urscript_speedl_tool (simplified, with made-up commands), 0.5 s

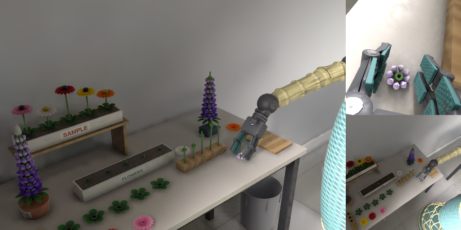R 263 833 1315, -52 70 -49, -69 0 72, 49. Camera 863, -1 45 89, 100 2 0

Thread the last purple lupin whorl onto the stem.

speedl(in_tool([0.000, -0.001, 0.001, 0.00, -0.01, 0.00]), a=5)
rq_move(173)
